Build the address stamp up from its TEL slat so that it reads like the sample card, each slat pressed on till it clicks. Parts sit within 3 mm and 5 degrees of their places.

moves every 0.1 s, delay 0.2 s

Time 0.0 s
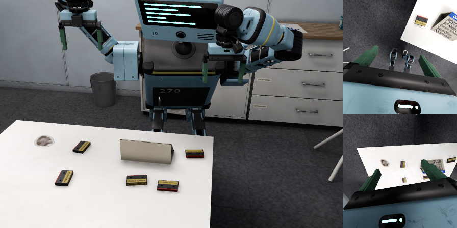C528 R425589529500600500600500503110e400562596 L548609509501600500400501496110e610585541

hold
B500500504
B500500515
B500500529
B500500543
B500500555
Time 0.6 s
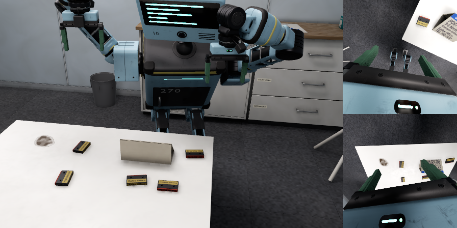C528 R429589525500600500600500507110e402562591 L553609511501600500400501492110e614585545

B500500564
B500500569
B500500572
B500500572
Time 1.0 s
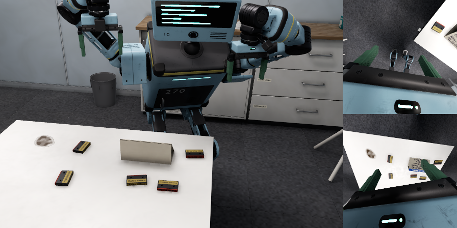C528 R454589510500600501596500528110e412562571 L578609521500600500404501471110e628585565

B500500569
B500500562
B500500552
B500500540
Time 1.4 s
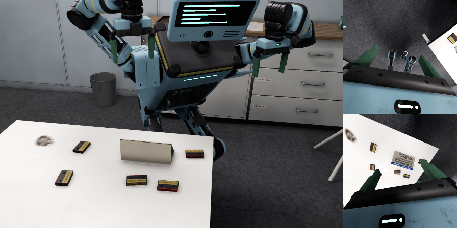C528 R481589500500600501588500547110e427562551 L600609537500600500412500452110e640585590

B500500526
B500500513
hold
hold
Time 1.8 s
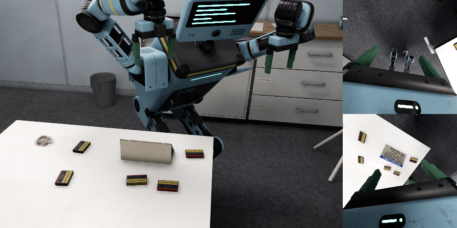C528 R490589498500600500585500553110e435562544 L606609543500600500416500446110e643585602

R499505497500501500472 B500500500
R498511492500502500500
R497522484500504500500
R495532476500507500500
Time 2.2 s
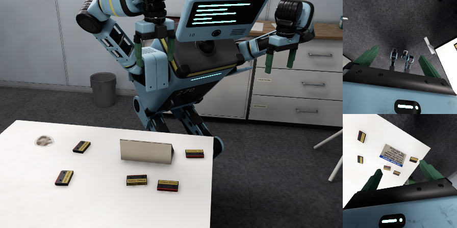C528 R489592496500600500586500551082e434562543 L606609543500600500416501446110e643585601

R493542469500509500500
R492548465500509500500
R491552462499510500500
R491552461499510500500
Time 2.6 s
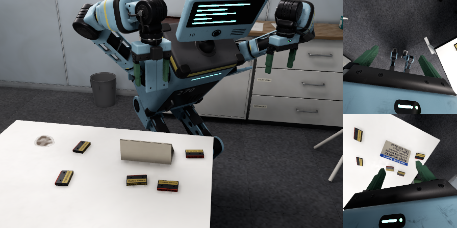C528 R486612482500600501592500540082e432568536 L606609543500600500416501446110e643585602

R492552462500510499500
R492553462500511500500
R491554461499511500500e508515478
R491552462499510500500
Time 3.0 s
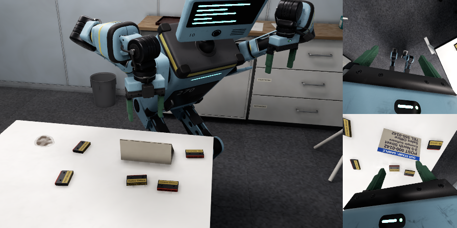C528 R482632468500600501596500526082e432576526 L606609543500600500416501446110e643585602

R492547465499509499500
R494542469499508499500
R496531476499506500500
R497521484499505500500
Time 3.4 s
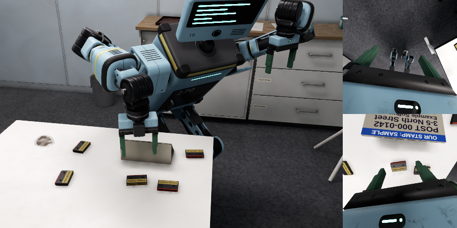C528 R477655452500600501599500512082e436583516 L606609543500600500416501446110e643585602

R499510492
R500504496
hold
hold
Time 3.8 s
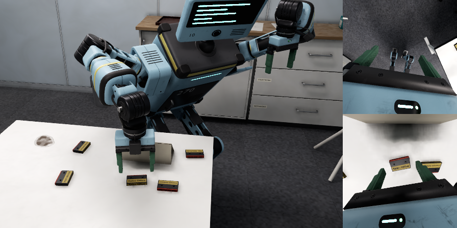C528 R477659449500600500600500508082e438586513 L606609543500600500416501446110e643585602

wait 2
R500503501
R500506501
R499511501500501500500
R499514501
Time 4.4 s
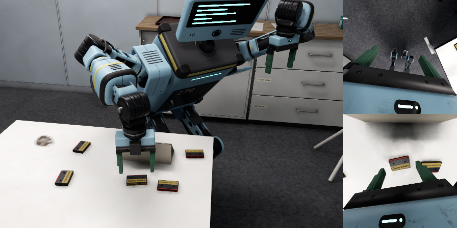C528 R477660449500600500600500509082e438586513 L606609543500600500416501446110e643585602

R500515500
R500513500
R500509500
R500505500
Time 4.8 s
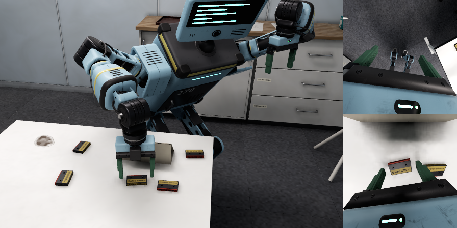C528 R477666449500600500600500508082e438588512 L606609543500600500416501446110e643585602

hold
hold
R500500500500500501464
hold
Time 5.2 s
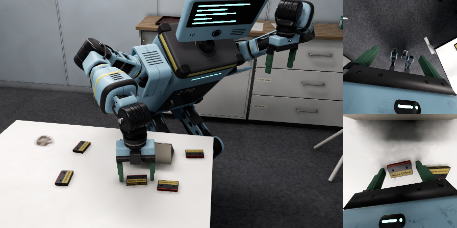C528 R477667449500600500600500508082e438589511 L606609543500600500416501446110e643585602

hold
hold
hold
hold
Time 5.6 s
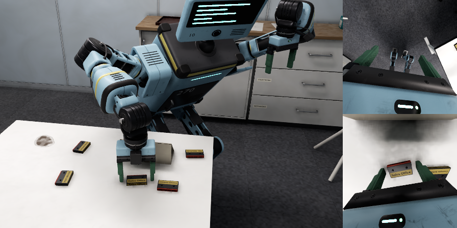C528 R477667449499600500600501508081e438589511 L606609543500600500416501446110e643585602

hold
hold
hold
hold
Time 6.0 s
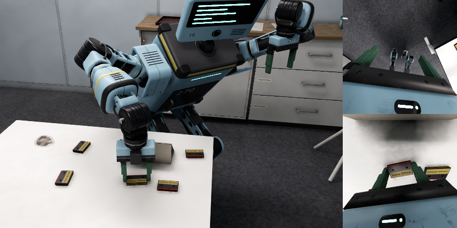C528 R477667449499600500600501508061e438589511 L606609543500600500416501446110e643585602

R500495500
R500489500
R500479500
R501471501500499500500e501488507
R502465503500496500500e501487508
R504463505500491500500e501487508
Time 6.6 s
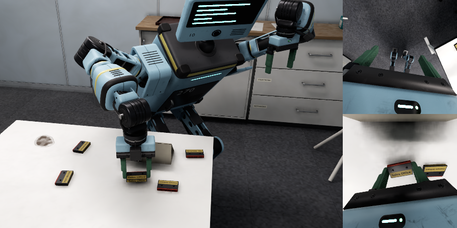C528 R477659449500600500600500508061e438586513 L606609543500600500416501446110e643585602

R509464509500482500500
R515466514500473500500
R518475519500465501500
R521484521500459501500
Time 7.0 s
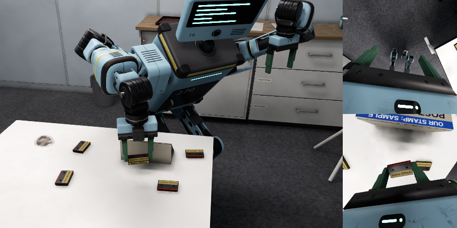C528 R481643453500600499594500534061e438581517 L606609543500600500416501446110e643585602

R522493522501456500500
R523498523501455500500
R523500523501455500500
R523500523500455500500
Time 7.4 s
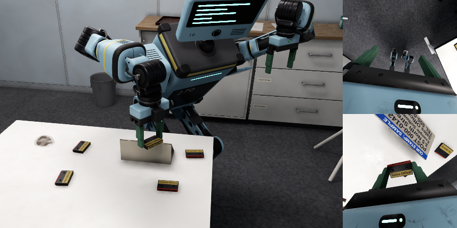C528 R491639462500600500554500584061e437581517 L606609543500600500416501446110e643585602

R523500523500455500500
R523500523500455500500
R523501523500455501500
R523501523500455501500
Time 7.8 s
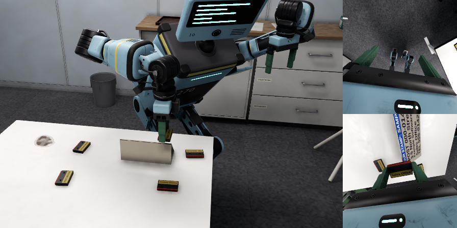C528 R501639472500600499489501599061e438581516 L606609543500600500416501446110e643585602

R523500523501455500500
R523500523501454500500
R523500523501455500500
R522501522500456500500
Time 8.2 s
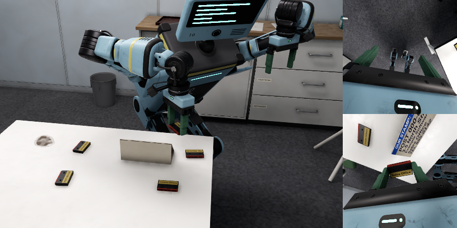C528 R510639480499600500435500576061e442581514 L606609543500600500416501446110e643585602

R521502521500459500500
R518504519501464499500
R514509514501473499500
R509515509500482500500
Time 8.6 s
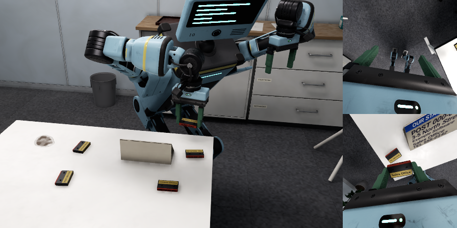C528 R520639489499600499402499522061e447581511 L606609543500600500416501446110e643585602

R505521504500490500500
R502526501
R500527500
R500524500500500500500
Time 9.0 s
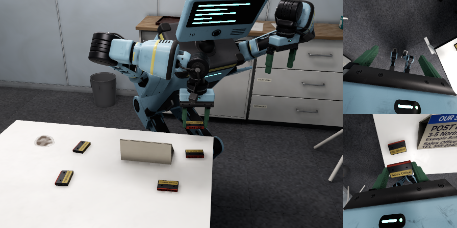C528 R524647493500600500400500497061e449584509 L606609543500600500416501446110e643585602

R500518500
R500513500
R499506499
R500502499
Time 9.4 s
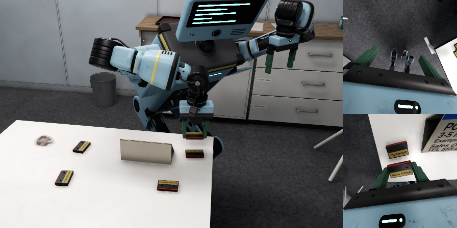C528 R524656493500600500400500497061e450586507 L606609543500600500416501446110e643585602

hold
hold
hold
R500501496
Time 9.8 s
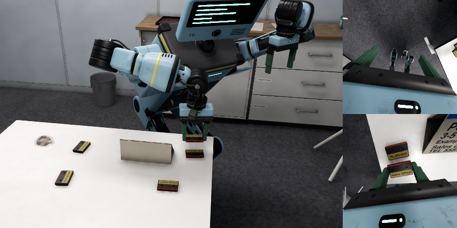C528 R523657492500600500400500498061e450586507 L606609543500600500416501446110e643585602

R500501491
R501503485501500500500
R501504481
R501506483
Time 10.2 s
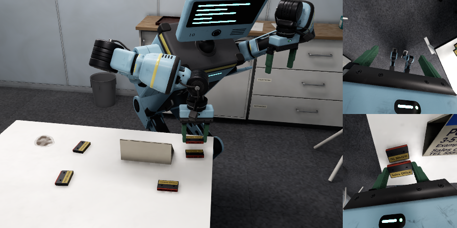C528 R523658489500600500400500497061e451587506 L606609543500600500416501446110e643585602

R501508487500501499500
R500508493
R500507498
R500505500
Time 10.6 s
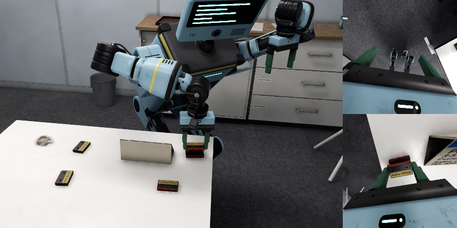C528 R524662483501600501400501498061e452589504 L606609543500600500416501446110e643585602

R500503500
hold
hold
R500500500
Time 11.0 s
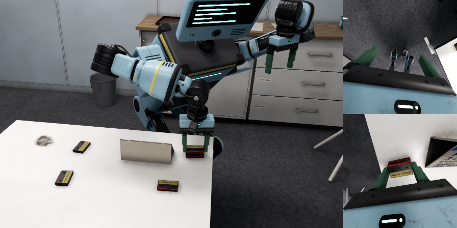C528 R524663483501600501400501498061e452590504 L606609543500600500416501446110e643585602

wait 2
R500501499
R500502499501499501500
R500503499
R500504500
R500506500
R500508500
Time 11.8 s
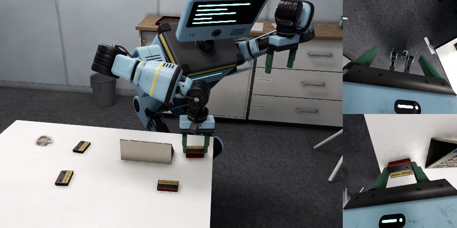C528 R524664483500600502400500497061e453590504 L606609543500600500416501446110e643585602

R499511500
R499514500
R499515500
hold
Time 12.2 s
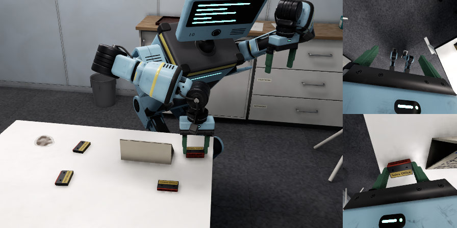C528 R524664483500600501400500497061e453590503 L606609543500600500416501446110e643585602

hold
R499507500
R499501500
R499497500
R500494500500500500500
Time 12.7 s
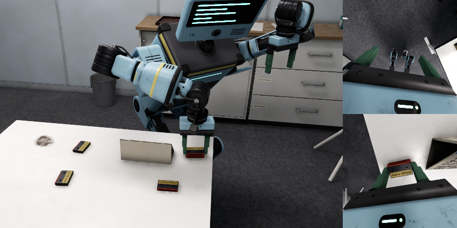C528 R524664483500600502400500497061e453590503 L606609543500600500416501446110e643585602

R500494501
hold
R500500500
hold
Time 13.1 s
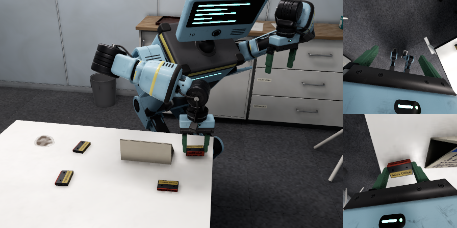C528 R523663483500600502400500497061e452590504 L606609543500600500416501446110e643585602

hold
R500502500
R500504500
R500505500
R500503500500500500521
hold
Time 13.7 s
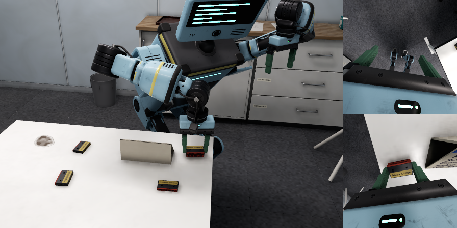C528 R524664483500600502400500497061e453590504 L606609543500600500416501446110e643585602

hold
hold
hold
hold
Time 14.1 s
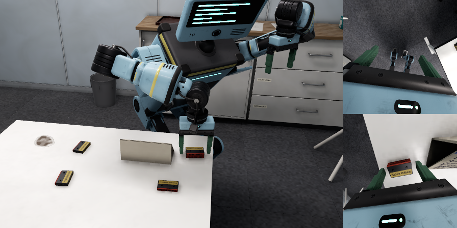C528 R524664483500600502400500497082e453590504 L606609543500600500416501446110e643585602

R500496500
R500490500
R500480500
R500472500
R500466500
R500464499
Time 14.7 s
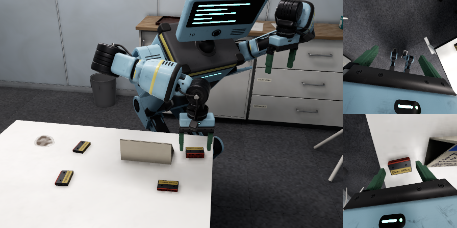C528 R523658483500600502400500497082e452588505 L606609543500600500416501446110e643585602

R498466495
R495471489500501500500
R489480477500502500500
R483489465500503500500
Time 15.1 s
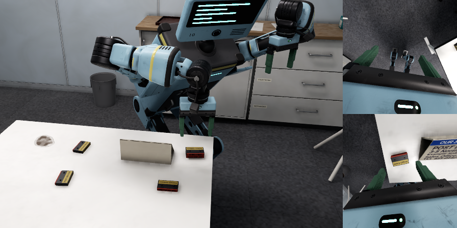C528 R523643481500600501400500498082e451584508 L606609543500600500416501446110e643585602

R478499455500504500500
R475506449499504500500
R474514446499504500500
R474521448499504501500
